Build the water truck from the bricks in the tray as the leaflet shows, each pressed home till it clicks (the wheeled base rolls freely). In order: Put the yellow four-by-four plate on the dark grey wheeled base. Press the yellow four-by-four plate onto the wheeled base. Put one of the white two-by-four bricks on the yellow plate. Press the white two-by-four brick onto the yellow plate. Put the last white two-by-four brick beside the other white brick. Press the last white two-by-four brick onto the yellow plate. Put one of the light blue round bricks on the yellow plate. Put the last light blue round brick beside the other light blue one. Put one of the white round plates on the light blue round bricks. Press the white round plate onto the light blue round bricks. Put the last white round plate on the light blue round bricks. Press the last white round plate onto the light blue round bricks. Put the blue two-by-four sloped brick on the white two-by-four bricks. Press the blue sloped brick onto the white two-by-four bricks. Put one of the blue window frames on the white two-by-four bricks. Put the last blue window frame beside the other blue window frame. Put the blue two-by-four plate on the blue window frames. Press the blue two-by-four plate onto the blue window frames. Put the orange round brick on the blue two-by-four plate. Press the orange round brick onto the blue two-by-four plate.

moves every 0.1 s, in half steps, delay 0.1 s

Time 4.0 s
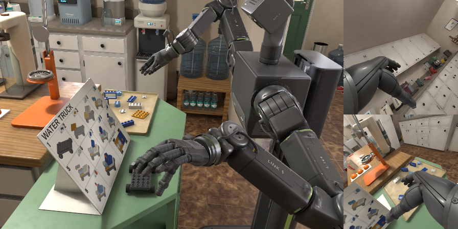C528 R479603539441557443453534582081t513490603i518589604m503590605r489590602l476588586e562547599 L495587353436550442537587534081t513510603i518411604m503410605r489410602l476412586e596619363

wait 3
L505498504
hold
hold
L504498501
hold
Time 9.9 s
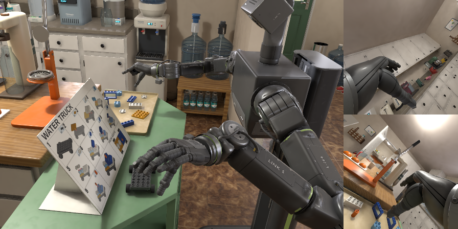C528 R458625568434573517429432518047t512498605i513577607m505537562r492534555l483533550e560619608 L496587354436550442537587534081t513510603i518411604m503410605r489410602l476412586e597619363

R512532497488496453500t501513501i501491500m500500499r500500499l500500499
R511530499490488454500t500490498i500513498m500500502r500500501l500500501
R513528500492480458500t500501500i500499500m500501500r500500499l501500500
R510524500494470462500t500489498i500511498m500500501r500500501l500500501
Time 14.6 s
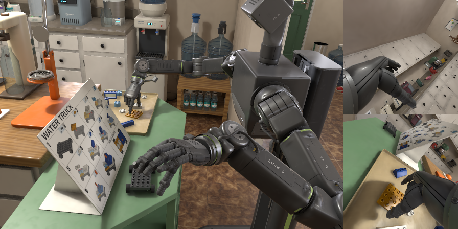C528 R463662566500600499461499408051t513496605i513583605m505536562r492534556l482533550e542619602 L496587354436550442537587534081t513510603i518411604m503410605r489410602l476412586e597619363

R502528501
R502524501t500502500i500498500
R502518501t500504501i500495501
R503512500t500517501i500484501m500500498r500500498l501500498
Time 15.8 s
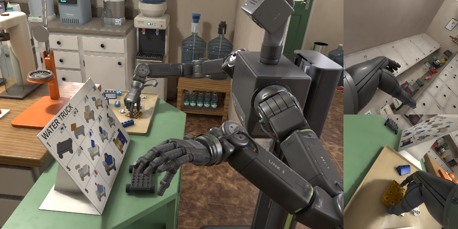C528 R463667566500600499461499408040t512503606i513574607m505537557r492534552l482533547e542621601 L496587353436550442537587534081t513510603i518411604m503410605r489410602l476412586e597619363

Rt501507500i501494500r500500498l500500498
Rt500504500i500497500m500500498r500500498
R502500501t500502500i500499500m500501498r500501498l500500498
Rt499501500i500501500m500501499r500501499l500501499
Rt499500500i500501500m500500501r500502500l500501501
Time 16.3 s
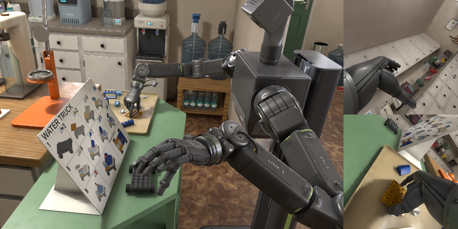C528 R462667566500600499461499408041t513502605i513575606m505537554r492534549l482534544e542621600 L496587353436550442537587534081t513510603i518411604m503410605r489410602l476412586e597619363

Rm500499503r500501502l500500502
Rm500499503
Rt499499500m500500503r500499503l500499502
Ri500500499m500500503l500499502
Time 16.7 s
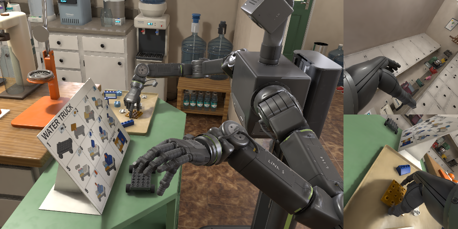C528 R463667566500600499461499408042t512502605i513577606m505537556r492535550l482534545e542621601 L496587353436550442537587534081t513510603i518411604m503410605r489410602l476412586e597619363

Rt501499500i500501500
Rt501500500m500500502r500500501
Rl500500501
Rr500500501
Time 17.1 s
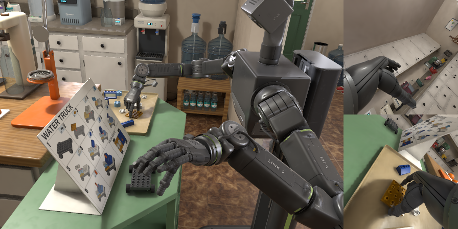C528 R463667566500600499461499408044t512501605i513577606m505537559r492534552l482533547e542621601 L496587353436550442537587534081t513510603i518411604m503410605r489410602l476412586e597619363

Rm500500501
hold
Rr500500501
hold
Rl501500501
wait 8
R503498500
hold
hold
hold
R502498501
R502496501i500502499m500500502r500500502l500500501
R502494501t500502499i500496499
R502490501i500498499
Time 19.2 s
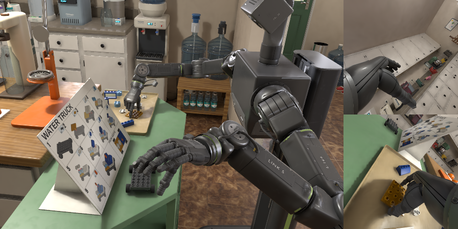C528 R463667566500600499461499408044t513501605i513578606m505537561r492534554l483533549e542621601 L496587354436550442537587534081t513510603i518411604m503410605r489410602l476412586e597619363

R503484500t500503500i500496500
R503478500t500505500i500496500
R503470500t500502500i500498500r500500499
R502464501i500498500r499500500
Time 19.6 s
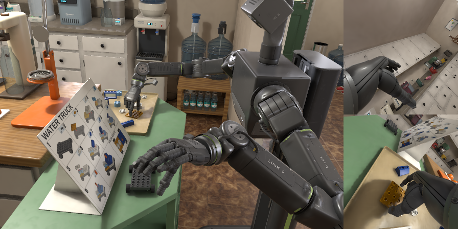C528 R463665566500600499461499408039t513504605i513574605m505537562r492534556l482533550e542621601 L496587354436550442537587534081t513510603i518411604m503410605r489410602l476412586e597619363

R502468501t499500500i500498500
Rt500501500m500500499r500500499
Rt500501500i500499500m499500500r500499500
Rt500502500i500501500m500500501
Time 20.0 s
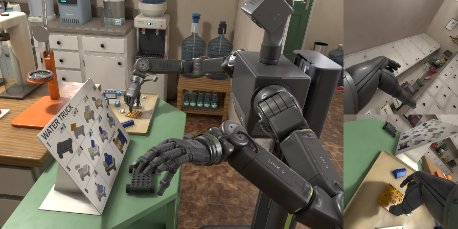C528 R463660566499600499461499408036t512505604i513571605m505537562r491534555l482533550e542619602 L496587354436550442537587534081t513510603i518411604m503410605r489410602l476412586e597619363

Rt500501500m500500501
Rt500497500i500505500
Rt500491500i500510500r500501500
Rt500490500i500510500
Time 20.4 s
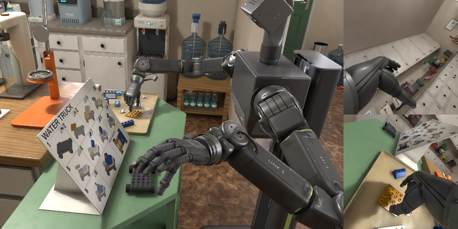C528 R463660566500600499461499408036t513506604i513573605m505537563r492533555l482533550e542619602 L496587354436550442537587534081t513510603i518411604m503410605r489410602l476412586e597619363

hold
hold
hold
R503502500
R501508498
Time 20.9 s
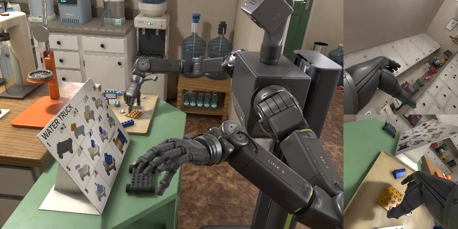C528 R463660566500600499461499408051t513496604i513583605m505537563r492534555l482533550e542619602 L496587354436550442537587534081t513510603i518411604m503410605r489410602l476412586e597619363

R501516498500498500500
R501524498
R501528498
R501528498
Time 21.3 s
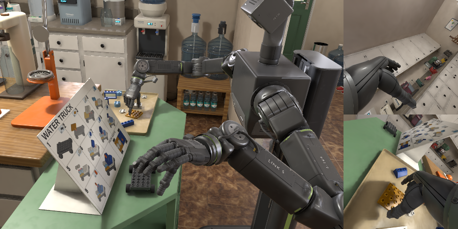C528 R463663566500600499462499408051t513496604i513583605m505537563r492534555l482533550e542620601 L496587354436550442537587534081t513510603i518411604m503410605r489410602l476412586e597619363

R501524498t500501500i500498500
R503518500t500508501i500493501m500500499r500500499
R503512500t500502500i500498500r500499500
Rt500508501i500493501r500500499
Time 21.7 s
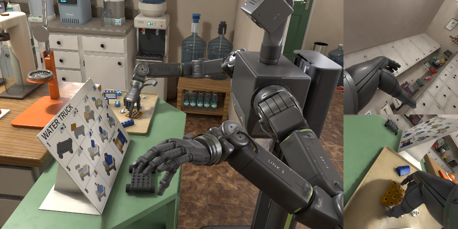C528 R463667565500600499462499408045t513500605i513579606m505537562r492534555l482533550e542621600 L496587354436550442537587534081t513510603i518411604m503410605r489410602l476412586e597619363

Rt500498499i500502499r500500501
Rm500500501
Rt500496499i500504499
Rt500498500
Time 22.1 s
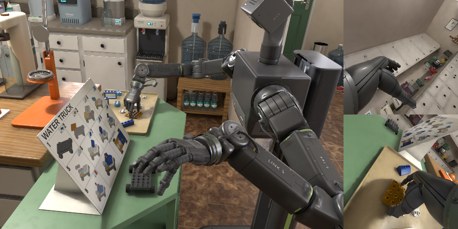C528 R463667565500600499462499408046t513500604i513579605m505537562r492534556l482533550e542622600 L496587354436550442537587534081t513510603i518411604m503410605r489410602l476412586e597619363

hold
hold
R501500498
R501502498
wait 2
Rt500504500i500495500
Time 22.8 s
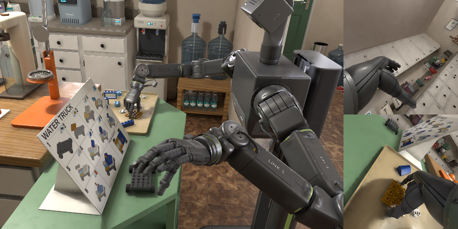C528 R463667565500600499462499408048t513498604i513580605m505537563r492534556l482533550e542622600 L496587353436550442537587534081t513510603i518411604m503410605r489410602l476412586e597619363

Rt500506500i500494500
Ri500494500
Rt500506500i500494500
Rt500506500
Rt500502501i500497501m500500499r500500499
hold
Rm500500498l500500499
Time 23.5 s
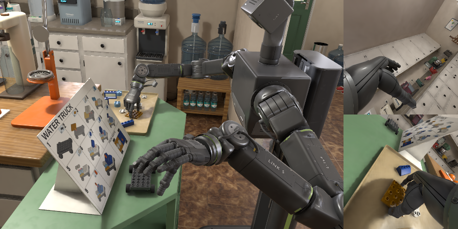C528 R463667565500600499462499408042t513501604i513575605m505537563r492534556l482533550e542622600 L496587353436550442537587534081t513510603i518411604m503410605r489410602l476412586e597619363

Rt500502500i500498500r500500499
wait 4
R502500501
hold
R502498501
hold
R502494501
R502490501
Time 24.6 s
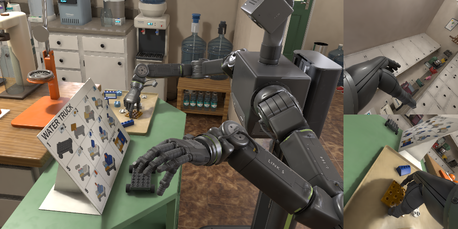C528 R462667565500600499462499408042t512501604i513575605m505537561r492534554l482533549e542622600 L496587354436550442537587534081t513510603i518411604m503410605r489410602l476412586e597619363

R503482500
R503476500
R503470500
R502466501
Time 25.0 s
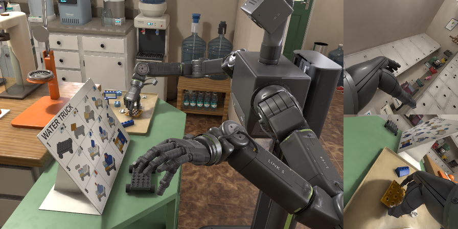C528 R463664565500600499462499408042t512501604i513575605m505537561r492534554l482533549e542621601 L496587354436550442537587534081t513510603i518411604m503410605r489410602l476412586e597619363

R502466501
R502468501e495480506
R501474498e498482506
Re498482506
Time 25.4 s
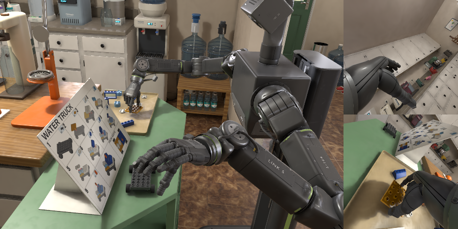C528 R462659565500600499462499408042t512501604i513575605m505537561r492534554l482533549e542619601 L496587354436550442537587534081t513510603i518411604m503410605r489410602l476412586e597619363

R502490501
R502496501
hold
hold
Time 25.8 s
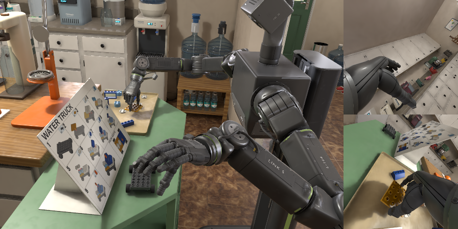C528 R462658565500600499462499408042t512501604i513575605m505537561r492534554l482533549e541617602 L496587354436550442537587534081t513510603i518411604m503410605r489410602l476412586e597619363

R505486494
R509474482
R518468456500508500500
R528472428500516500500
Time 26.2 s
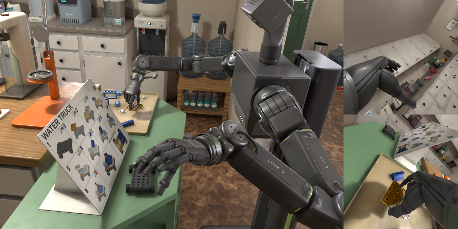C528 R463656564500600499462499408042t512501604i513575605m505537561r492534554l482533549e541616602 L496587354436550442537587534081t513510603i518411604m503410605r489410602l476412586e597619363

R538480398499528502500
R545484378499534502500
R549488367499538502500
R553490362499540502500
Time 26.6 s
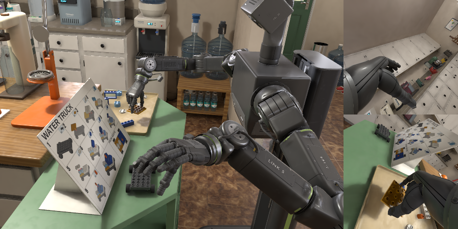C528 R468653548499600500448500414042t512501604i513575605m505537561r492534554l482533549e543616604 L496587354436550442537587534081t513510603i518411604m503410605r489410602l476412586e597619363

R553492359499540502500
R553492359498540503500
R550494359498542503500e444540445
R547492357498542503500e427532431
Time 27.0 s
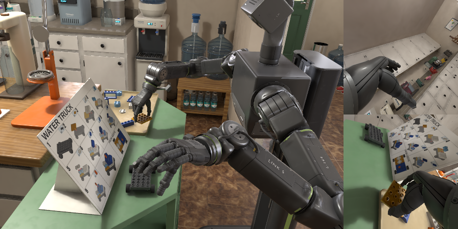C528 R476652526499600501431500428042t512501604i513575605m505537561r492534554l482533549e540619600 L496587353436550442537587534081t513510603i518411604m503410605r489410602l476412586e597619363

R539490356499542502500e407516414
R533490354499540502500e393494400
R528490352499540502500e375444387
R520492352499540502500e366388372
